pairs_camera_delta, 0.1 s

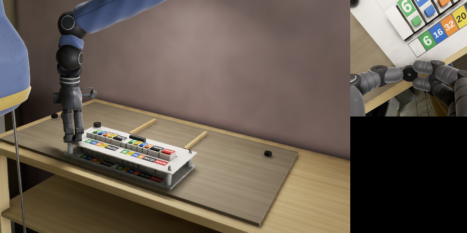R -336 69 1302, -8 94 34, 41 34 -85, 14, tips 0 -20 158, 15 16 160, -15 17 161. Base. Camera 598, 8 -94 -33

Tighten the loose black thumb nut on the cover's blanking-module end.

position x=-1 y=+0 z=-2 rotation rx=-0.1 ry=+0.3 rz=+0.4 grip=+3 thumb thumb_x=+0 thumb_y=-2 thumb_z=+0 index index_x=+0 index_y=+2 index_z=+0 middle middle_x=+0 middle_y=+2 middle_z=+0 | base forward=+0 left=+0 turn_left=+0.0
